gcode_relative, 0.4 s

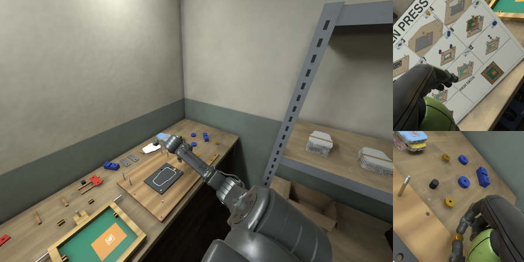R 488 -521 865, 1 -7 -100, 33 -94 7, 2, tips 18 34 106, 19 58 108, 6 44 63, -10 42 56, -22 42 51. L 331 357 969, -1 -1 -100, -91 42 0, 96, tips 15 12 123, 21 -106 124, 4 -106 125, -13 -107 122, -28 -104 102. Base. Head -54 31. Camera 74 -73 1418, 50 -69 -52, -81 -58 0

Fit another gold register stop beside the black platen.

T1 G91 G1 X31.0 Y52.7 Z-16.2 A0.2 B-0.4 C9.6 S0.0
T2 G91 G1 X0.5 Y0.7 Z-0.4
